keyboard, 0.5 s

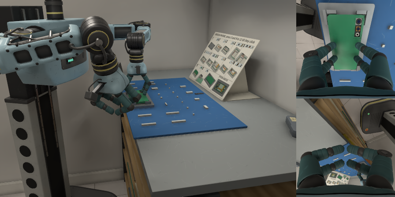R -80 262 637, 15 94 31, -91 0 42, 4, tips 19 -10 109, 19 10 109, -19 9 109, -19 -10 109. L -52 349 1082, 0 100 0, 98 0 20, 41, tips 19 29 131, 19 -28 131, -19 -28 131, -19 29 131. Base. Camera 401, 0 33 94, 100 1 0

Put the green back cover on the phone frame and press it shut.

L> f9 s1
